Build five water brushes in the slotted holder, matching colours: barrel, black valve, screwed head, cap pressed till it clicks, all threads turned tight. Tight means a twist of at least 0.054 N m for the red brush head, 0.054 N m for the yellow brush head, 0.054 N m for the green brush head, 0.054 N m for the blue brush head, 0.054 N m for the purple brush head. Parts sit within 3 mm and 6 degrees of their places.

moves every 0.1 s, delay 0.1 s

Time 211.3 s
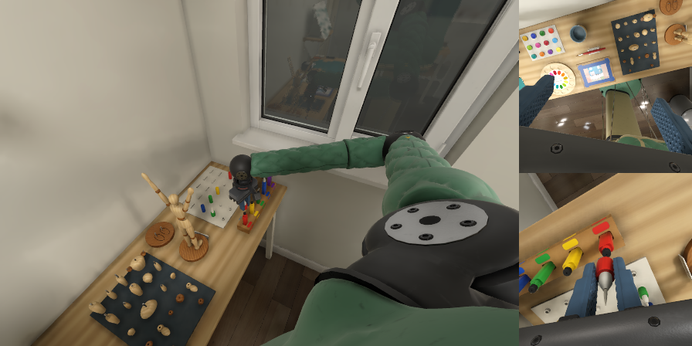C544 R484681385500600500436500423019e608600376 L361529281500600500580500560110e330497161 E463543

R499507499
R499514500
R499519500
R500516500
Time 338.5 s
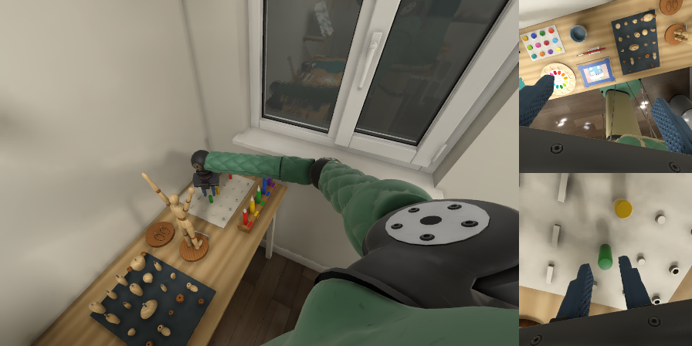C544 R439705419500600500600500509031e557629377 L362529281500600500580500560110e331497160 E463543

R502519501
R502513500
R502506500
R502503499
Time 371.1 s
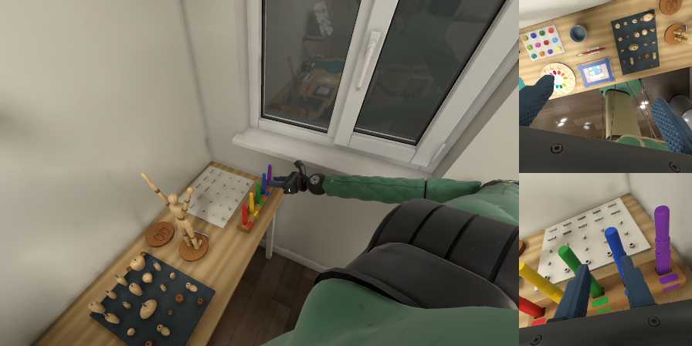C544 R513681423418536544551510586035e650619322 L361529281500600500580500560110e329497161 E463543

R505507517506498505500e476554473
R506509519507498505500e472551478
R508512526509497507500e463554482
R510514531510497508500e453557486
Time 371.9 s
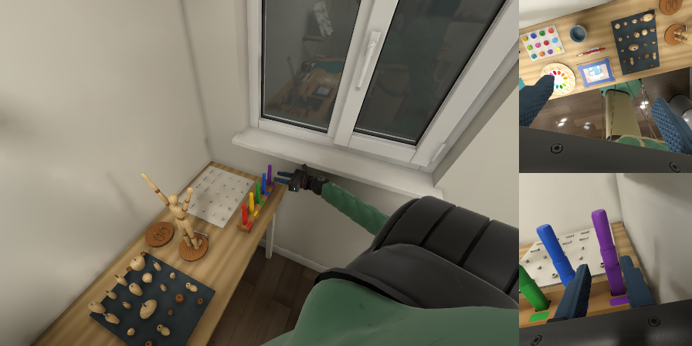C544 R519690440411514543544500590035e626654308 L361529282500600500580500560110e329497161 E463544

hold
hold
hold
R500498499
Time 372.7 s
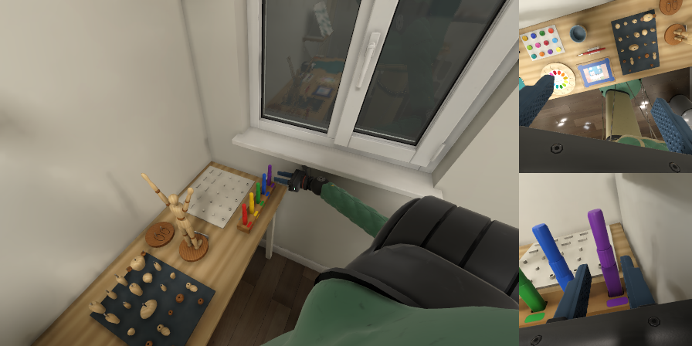C544 R519690441411514544544500590035e626654308 L361529282500600500580500560110e329497161 E463543

R499498499500500500497
R495498501
R490499503
R483501507
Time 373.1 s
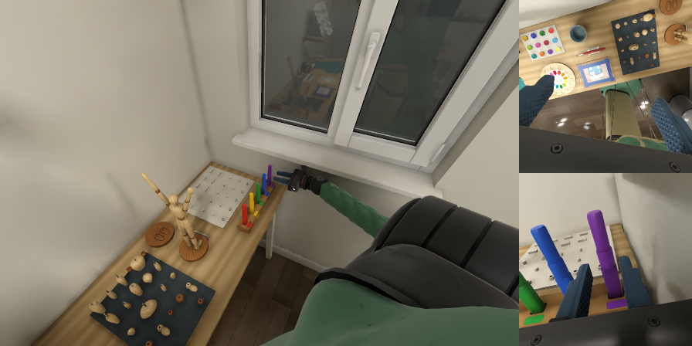C544 R517690442411514544544500590032e625654310 L361529282500600500580500560110e329497161 E463543

R479502509
R481501509
R486501505500500500486
R493499501
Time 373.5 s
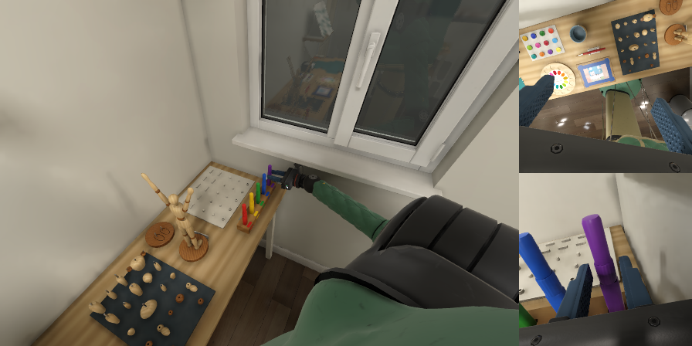C544 R510692445411514544544500590020e621656314 L361529281500600500580500560110e329497161 E463543

R498499499500501500500
R500499499500505500500
R500499500500510500497
R500499500500516500500
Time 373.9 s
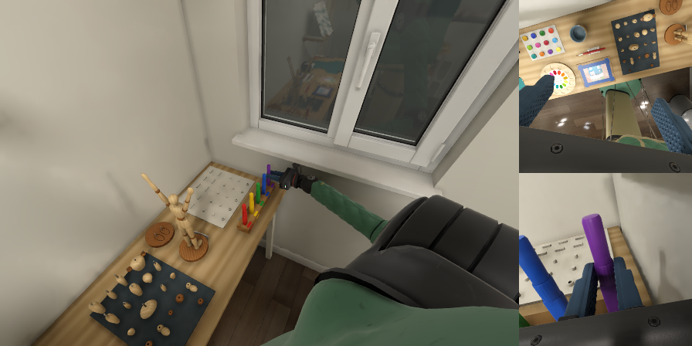C544 R509692446414514550550500587020e620656313 L361529281500600500580500560110e329497161 E463543

R501499500500522500500
R501499500500524500500
R501499500500525500500
R501499501500525500500e494506497
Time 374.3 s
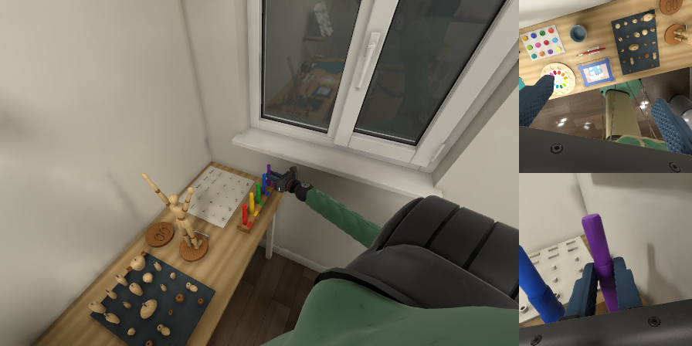C544 R510692447434514574575499566020e620659307 L361529282500600500580500560110e329497161 E463543

R502499500500524500500e492506501
R502499500500520501500
R501499500500515501508
R501499499500508500500
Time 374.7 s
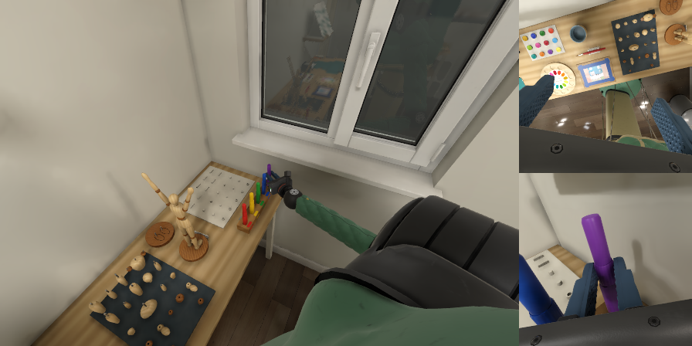C544 R510692447458513590590500543020e616663305 L361529282500600500580500560110e329497162 E463543

hold
hold
hold
R501498500500495501500
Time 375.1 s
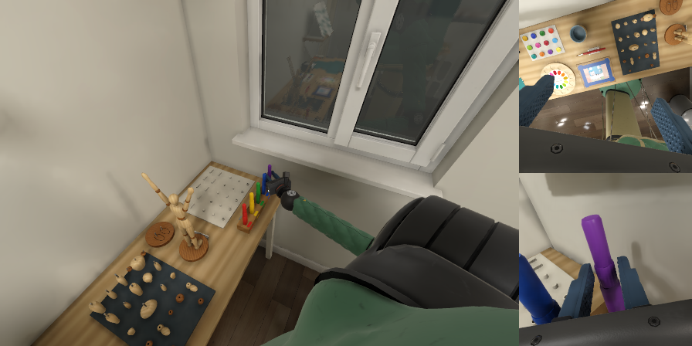C544 R510692447460514591591499541028e616663304 L361529281500600500580500560110e329497161 E463543

R500498500500490500500
R500499499500483500500
R499498499500478500500
R499499498500476500500
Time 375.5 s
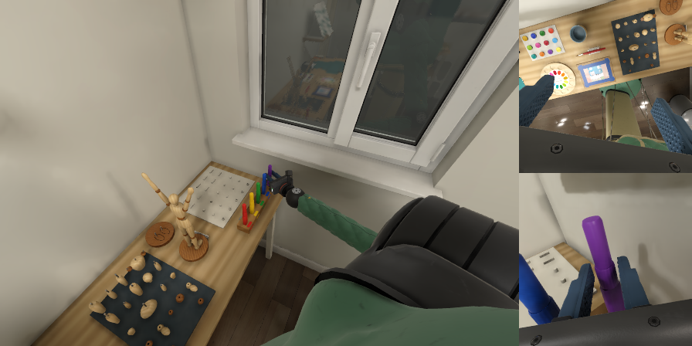C544 R510692447441514580581500559028e620660306 L361529281500600500580500560110e329497161 E463543

R499498498500476500500
R499499498500475500500e495498514
R499498498500475500500
R500499497500480500500
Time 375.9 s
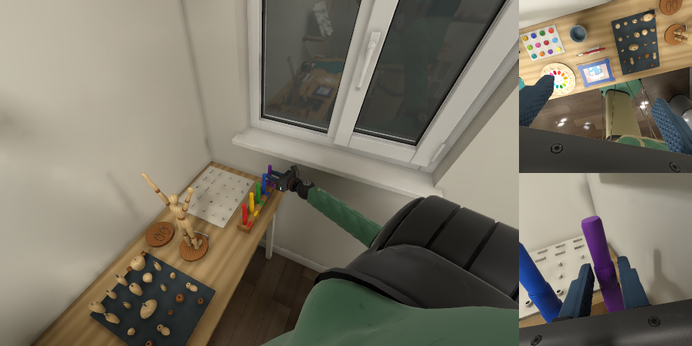C544 R509692446418514556556500583028e619659310 L361529282500600500580500560110e329497161 E463543

R500497498500485500500
R500498498500492500500
hold
hold
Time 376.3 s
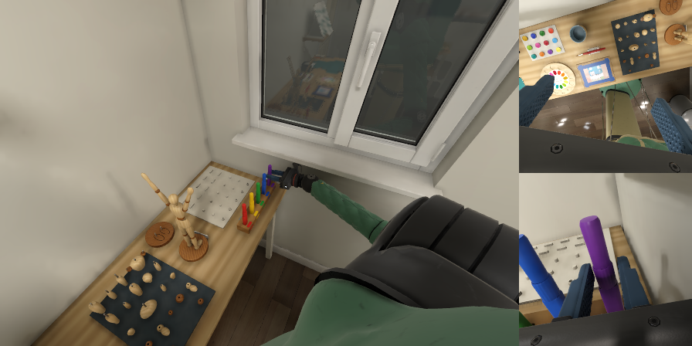C544 R509692445411514544544500590028e619657314 L361529281500600500580500560110e329497161 E463543

R500497499500500500500
R500498499500500500489
hold
hold
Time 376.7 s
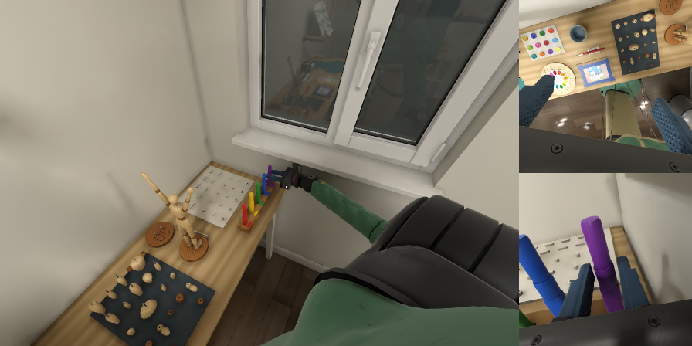C544 R509692446411514544544500590028e619657314 L361529281500600500580500560110e329497161 E463543

hold
R500498499500501500500
R500498499500505500500
R500498499500510500500
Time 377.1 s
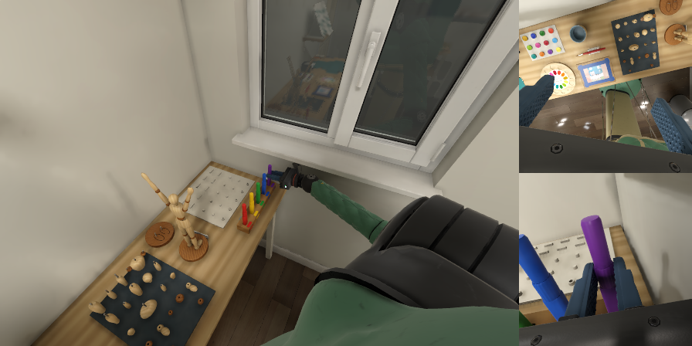C544 R509692446412514546546500589020e620657313 L361529281500600500580500560110e329497161 E463543

R500499500500517500500
R501499500500521500500
R501499500500524500500
R501499500500525501500
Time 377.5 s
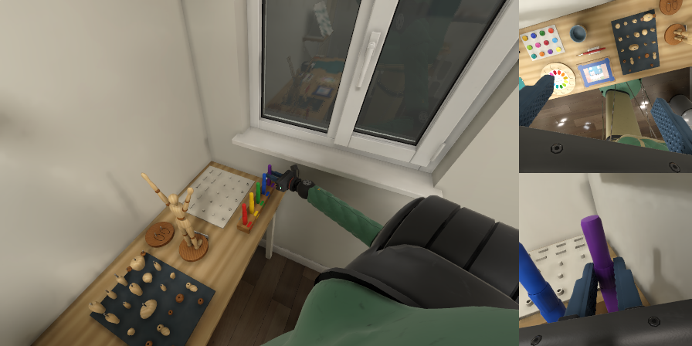C544 R509692447428514568569500573020e620659308 L361529281500600500580500560110e329497161 E463543

R501499500500525500500
R502498500500524500500e494502504
R502498500500519500500e491504504
R501499499500515501509e488507502
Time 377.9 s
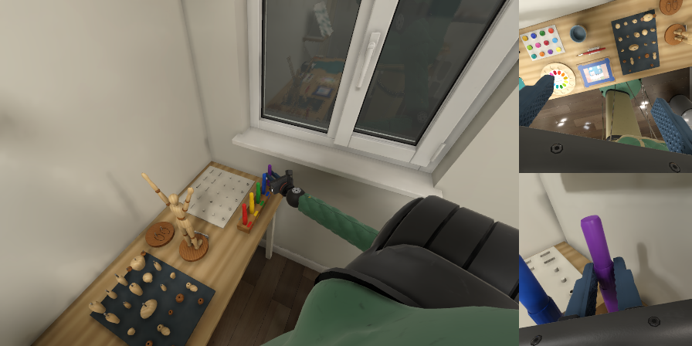C544 R510692447453514587588500547020e619660307 L361529282500600500580500560110e329497161 E463543

hold
R501499499500503500500
R501499499
R501499499500499500500
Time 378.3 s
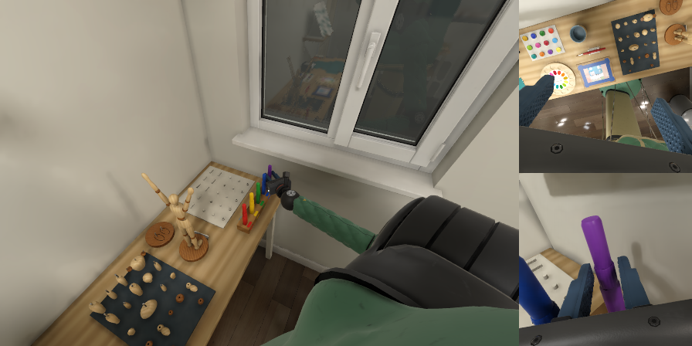C544 R510692447460514591592500540029e618661307 L361529281500600500580500560110e329497161 E463543

R500499499500495500500
R500499499500490500500
R500498499500483500500
R499498499500478500500
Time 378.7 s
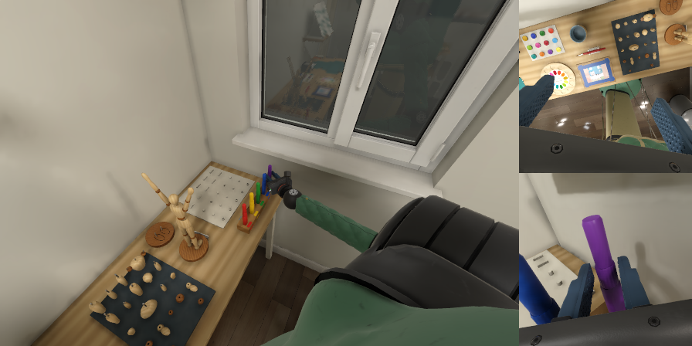C544 R510692447449514585585500552029e621659307 L361529281500600500580500560110e330497161 E463543

R499498498500476500500
R499499498500475500500
R499499498500475500500
R499498498500476501500e489502515
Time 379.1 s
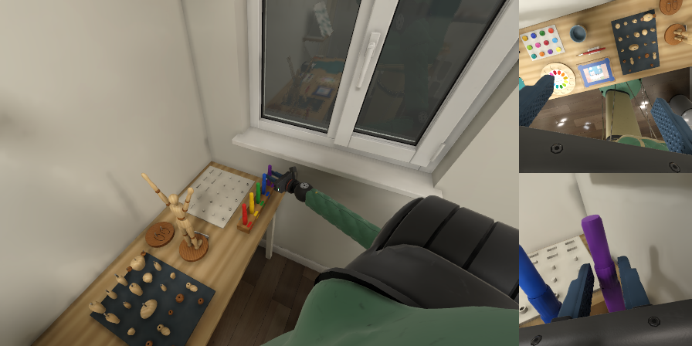C544 R509692446423514562563500578029e619660308 L361529281500600500580500560110e329497161 E463543

R500498497500480500500
R500498497500485500489
R500497499500492500500
R500499498
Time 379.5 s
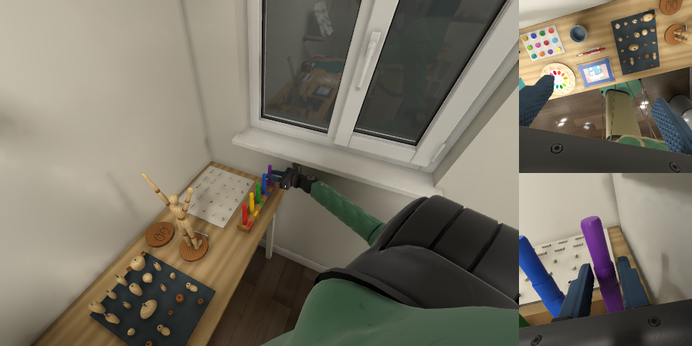C544 R509692446411514544545500589020e618658313 L361529281500600500580500560110e329497161 E463543

hold
hold
R500498499500505500497
R500498500500510500500
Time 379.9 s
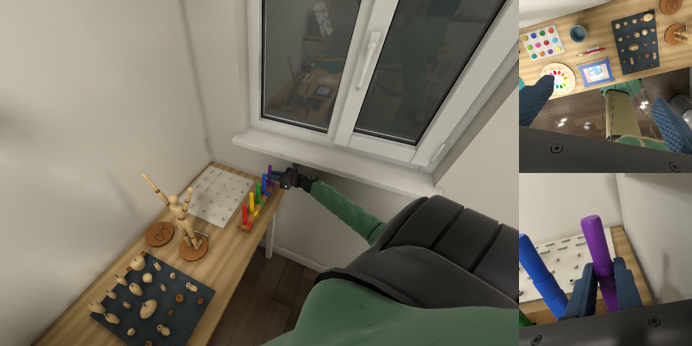C544 R509692446412514546546500589020e618658312 L361529281500600500580500560110e329497161 E463543

R500499500500517500500
R501499500500522500500
R501498500501524500500
R501498500501525500500
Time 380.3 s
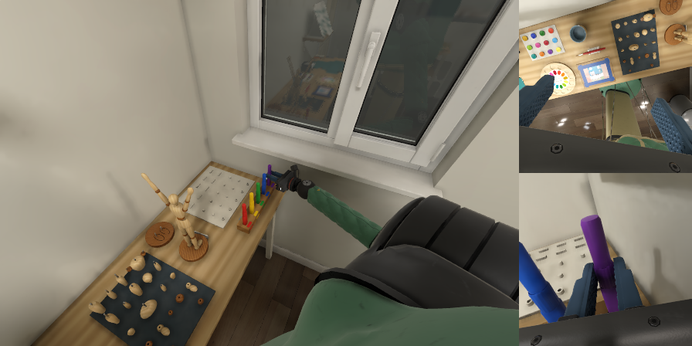C544 R509692446428514568569500573020e619660307 L361529281500600500580500560110e329497161 E463543

R502498501500525501500
R502498501500524501500e500495512
R502499500500520500500
R502499499500515500508
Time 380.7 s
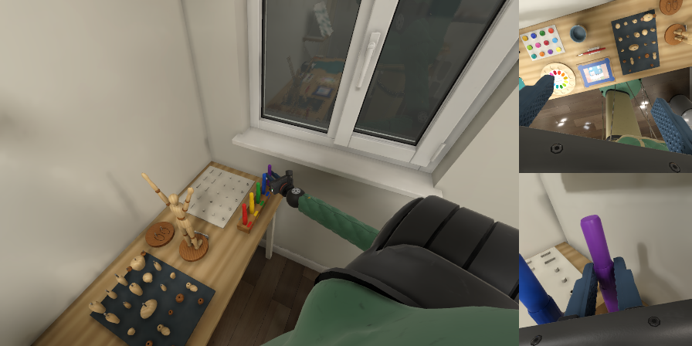C544 R510692447454514588588500547020e621658309 L361529282500600500580500560110e329497161 E463543

R501499499500508500500
hold
hold
R501499499500499500500
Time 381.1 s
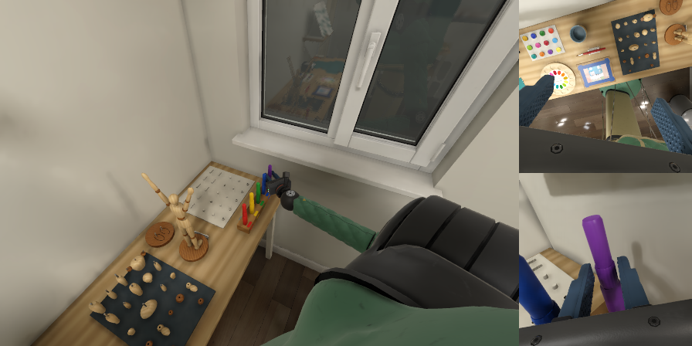C544 R510692447460514591592500540028e619659308 L361529281500600500580500560110e330497161 E463543

R500499499500495500500
R500498500500490500500
R500498500500483500500
R499499499500478500500
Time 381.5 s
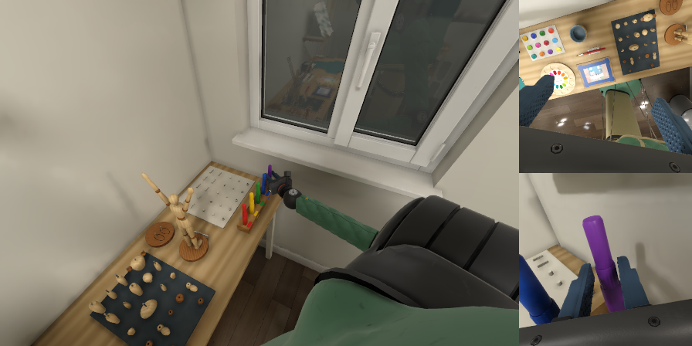C544 R510692447449514585586500552028e621658309 L361529281500600500580500560110e329497161 E463543

R499499498500476500500
R499499497500476500500
R499498497500475500500e483510504
R499498497500476501500
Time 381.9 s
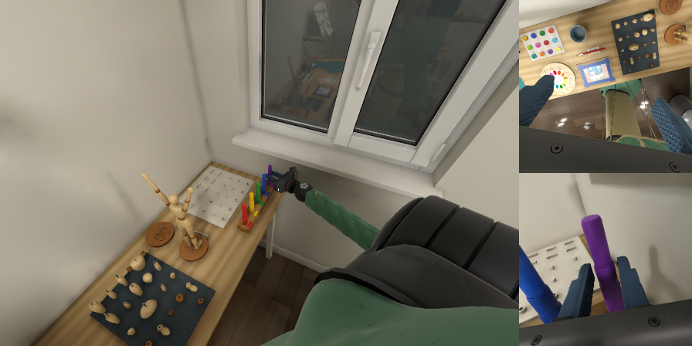C544 R509692446423514562563499578028e617662306 L361529281500600500580500560110e329497161 E463543

R499498497500480501500
R500498498500485500489
R501498499500492500500
R501498499500497500500
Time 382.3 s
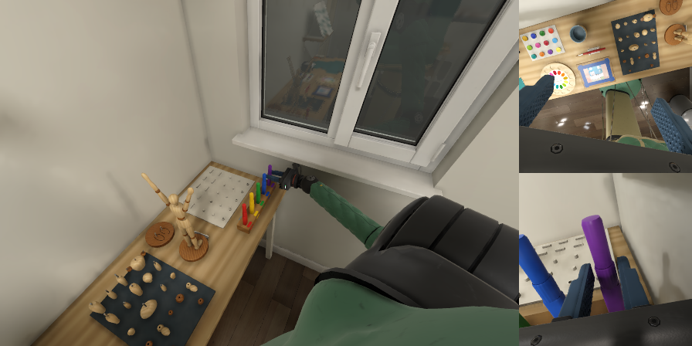C544 R509692446411514544545500590020e615661311 L361529281500600500580500560110e329497161 E463543

hold
hold
R500499499500505500500
R500499500500511500500
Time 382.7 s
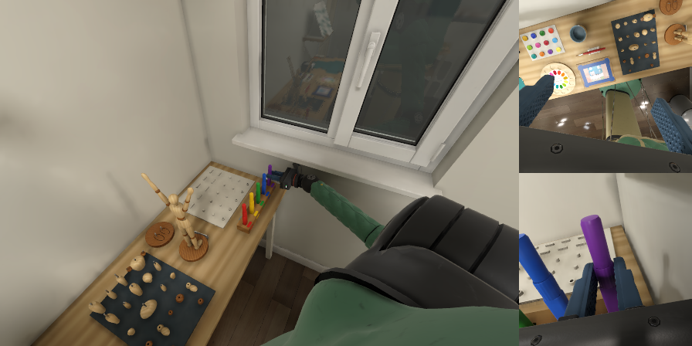C544 R509692446412514546546500589020e615661311 L361529281500600500580500560110e329497161 E463543

R500499500500517500500
R501498500500522500500
R501498500500524500500
R501498500500524500500
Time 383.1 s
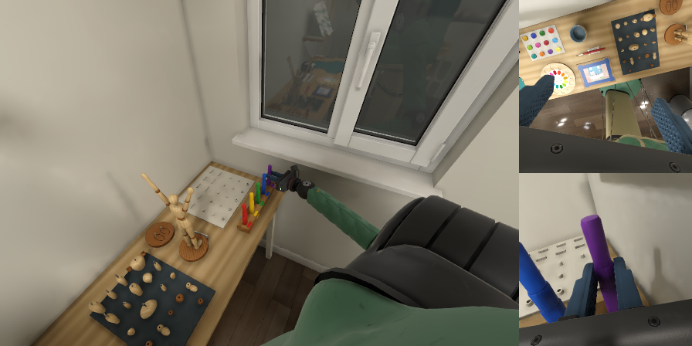C544 R509692446429514569569500572020e618661306 L361529281500600500580500560110e329497161 E463543

R501498500500524500500
R502499500500524500500
R502499500500520500500
R502500499500515500510e492503507
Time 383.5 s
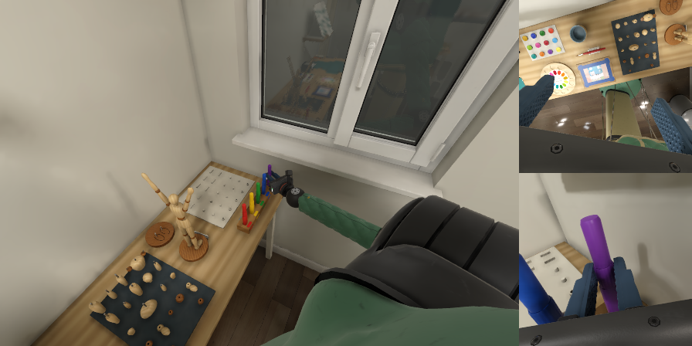C544 R510692447454514588588500547020e622656311 L361529282500600500580500560110e329497161 E463543

R501499499500508500508
hold
hold
R501498499500499501500
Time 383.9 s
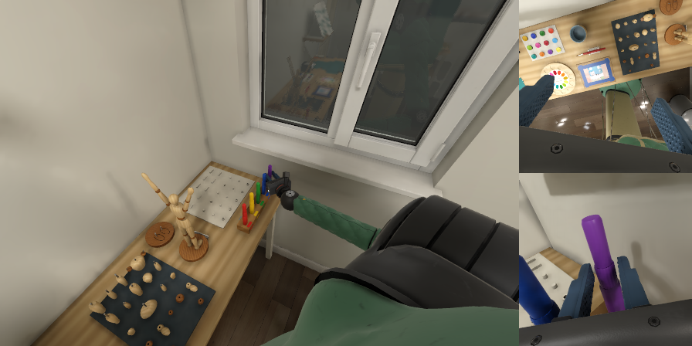C544 R510692447460514591592500540028e621657311 L361529281500600500580500560110e330497161 E463543

R500498499500495501500
R500499499500490500500
R499498499500483500500
R498498499500478500500
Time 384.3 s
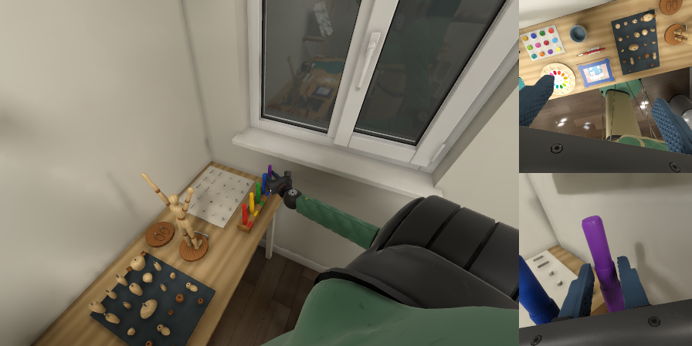C544 R510692447448514585585500552028e623656311 L361529281500600500580500560110e329497161 E463543

R499499498500476500500
R500500497500476500500
R499499497500476500500e473519497
R499498498500476500500
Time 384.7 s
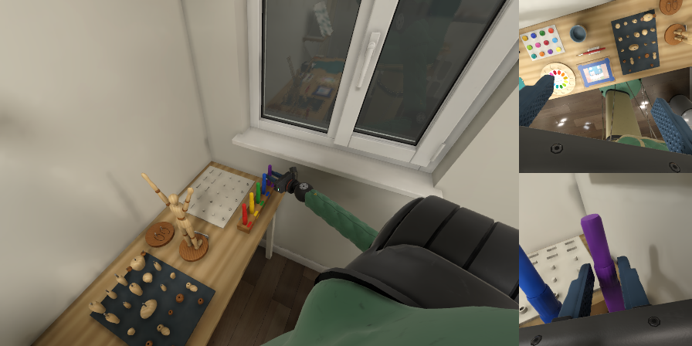C544 R509692446423514563563500577028e615664304 L361529281500600500580500560110e329497161 E463543

R499498497500479500500
R500498498501485500500
R501498498500492500500
R501498499500497500500
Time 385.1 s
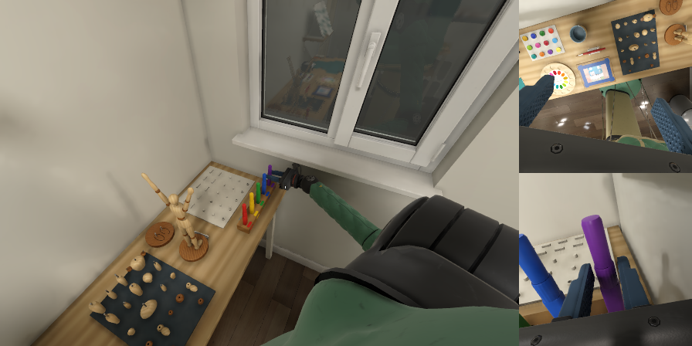C544 R509692445412514544545500589028e613663309 L361529281500600500580500560110e329497161 E463543

hold
hold
hold
hold
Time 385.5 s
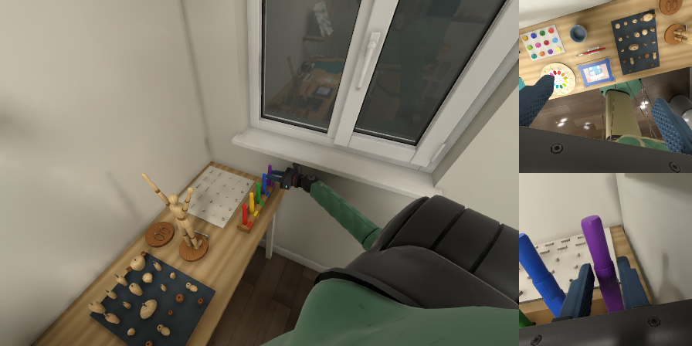C544 R509692446411514544544500590028e613663309 L361529281500600500580500560110e329497161 E463543

R500499499500500500489
hold
hold
hold
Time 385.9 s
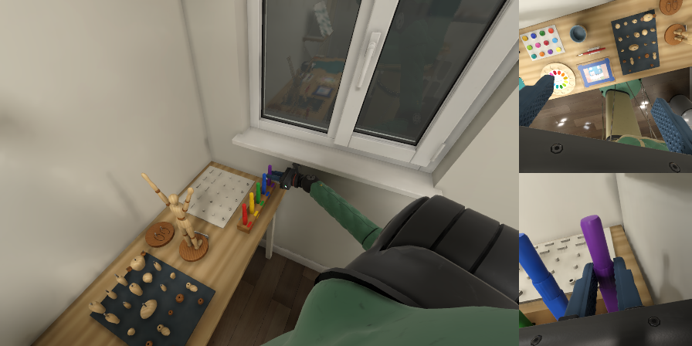C544 R509692446411514544544500590020e613663309 L361529281500600500580500560110e329497161 E463543

R500498499500502500500
R500498499500507500500
R500499500500514500500
R501499500500520500500
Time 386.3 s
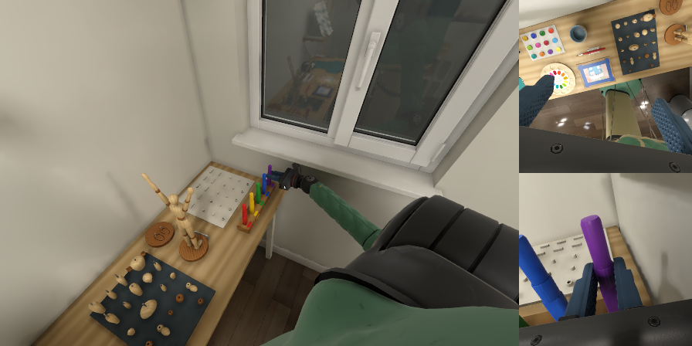C544 R509692446416514552553500585020e613664306 L361529281500600500580500560110e329497161 E463543

R501499500500523500500
R501498500500524501500
R501498501500525501500e524475522
R502498500500524501500
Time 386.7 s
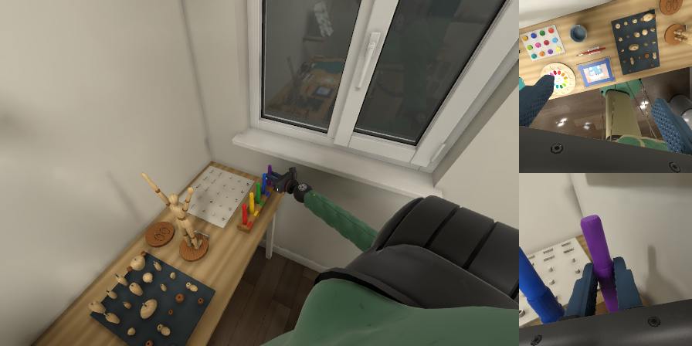C544 R509692447438514577578500563020e620659307 L361529282500600500580500560110e329497162 E463543

R503499500500522500500
R502500499500518500500
R501500499499512500508e494501509
hold
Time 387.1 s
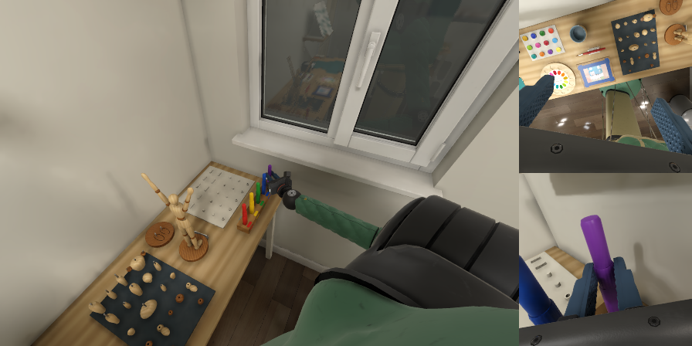C544 R510692447459514590591500541020e622656312 L361529281500600500580500560110e329497161 E463543

hold
R501498499500500500500
R501498499500497500500
R500498499500493500500
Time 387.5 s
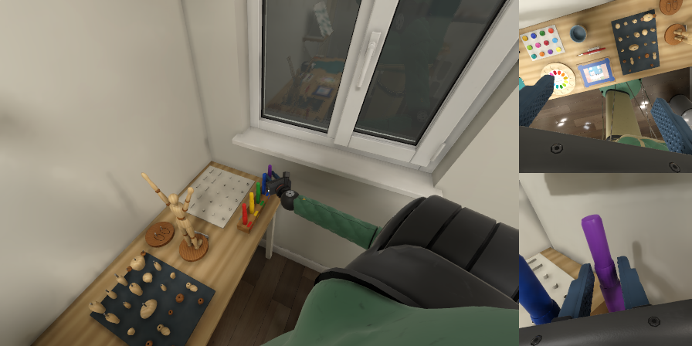C544 R510692447459514590591500541028e623655313 L361529281500600500580500560110e329497161 E463543

R499498500501487500500
R498498499501481500500
R499499498500477500500
R500500498499475500500e473528478
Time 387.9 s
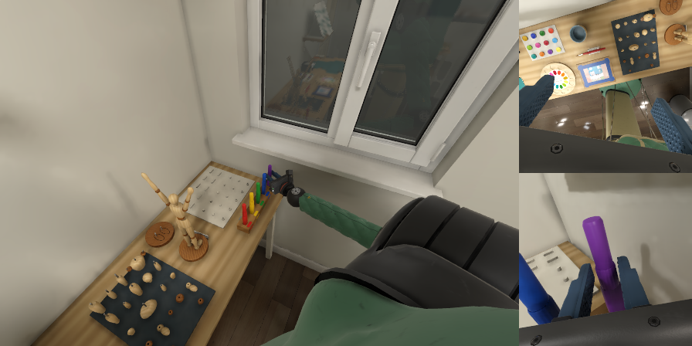C544 R509692447439514578579500562028e621658308 L361529281500600500580500560110e329497161 E463543

R499500497500475500500
R499498497501475500500
R499498497500478500500
R500497498500482500500
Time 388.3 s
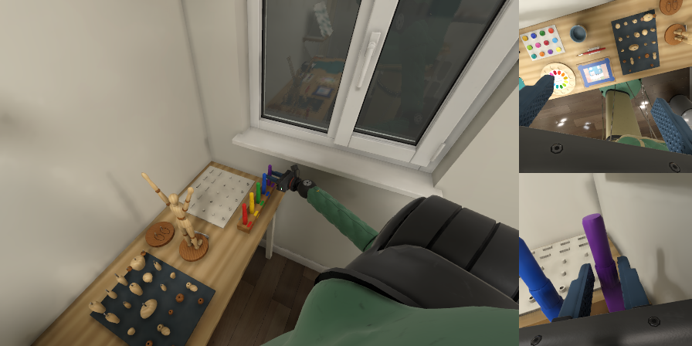C544 R509692446416514553554500584028e614664306 L361529282500600500580500560110e330497162 E463543

R500498498500488500489
hold
hold
hold
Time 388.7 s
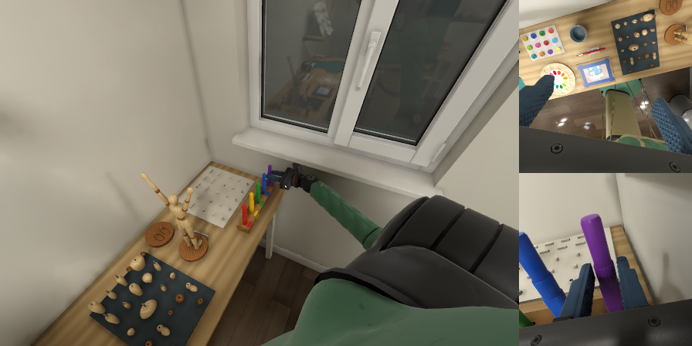C544 R509692445411514544544500590020e613663309 L361529281500600500580500560110e329497161 E463543

R500498499
hold
R500498500500502500500
R500498500500507500500
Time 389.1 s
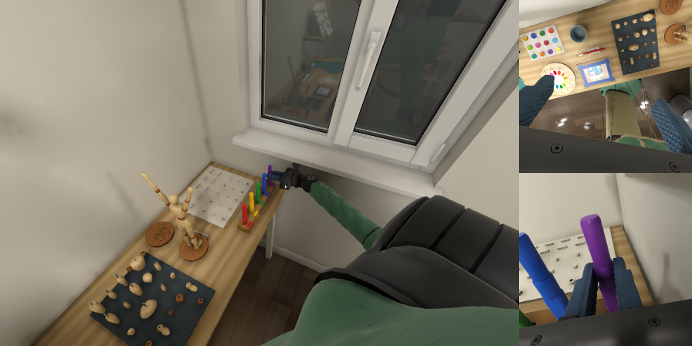C544 R509692446412514545545500589020e613663309 L361529281500600500580500560110e329497161 E463543

R500499500500513500500
R501499500500520500500
R501499500500524500500
R501499500500525500500
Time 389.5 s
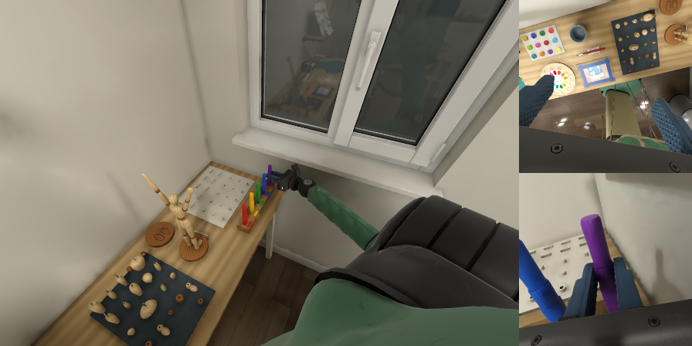C544 R509692446425514565566500575020e616663305 L361529281500600500580500560110e329497161 E463543

R501498500500525501500
R502498500500525501500
R503499499500522500500
R503500499499517500500
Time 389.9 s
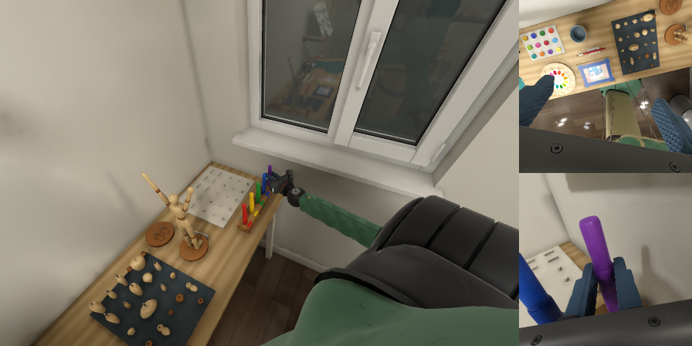C544 R510692447451513586587499549020e624654313 L361529282500600500580500560110e329497161 E463543

R502500498499511500508
hold
R501499498500502500500
hold
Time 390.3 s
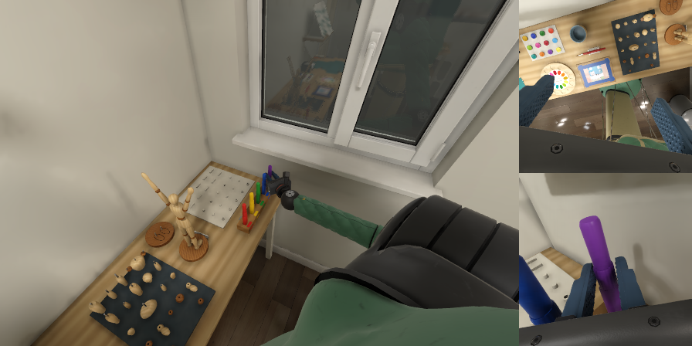C544 R510692447460514591591500541028e623654314 L361529281500600500580500560110e330497161 E463543

R501499500500498500500
R500499500500493500500
R499498500500486500500
R498497499500480501500
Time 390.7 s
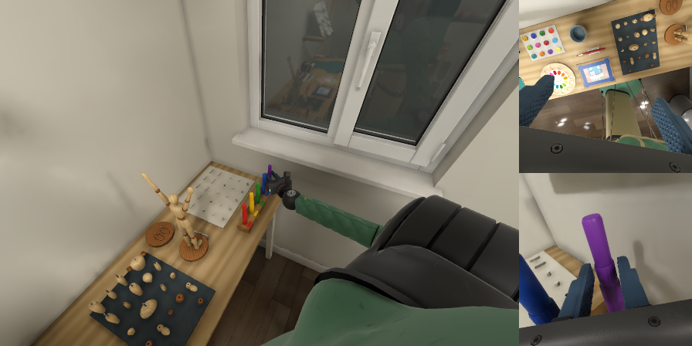C544 R510692447452514586587500549028e624653313 L361529281500600500580500560110e329497161 E463543

R499498498500477500500
R500501497499477500500e466536470
R500499497500477500500
R499498497500476500500
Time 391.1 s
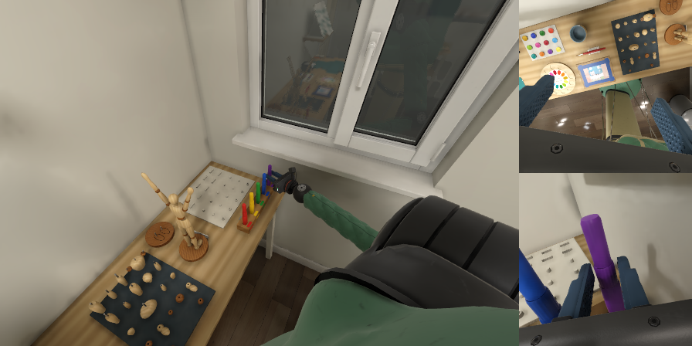C544 R509692447427514567567500574028e614665303 L361529281500600500580500560110e329497161 E463543

R499499497500477500500
R500498498500481500500
R500498498500488501490
R500498499500494500500
